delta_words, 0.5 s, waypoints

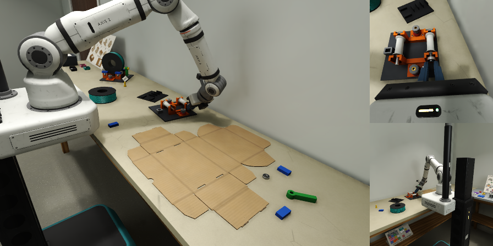R 52 436 1009, -38 70 60, 84 0 54, 13. Base. Camera 1294, 2 46 89, 100 -5 0

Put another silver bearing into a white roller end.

R left 3 up 1 away 6 tipaway 0
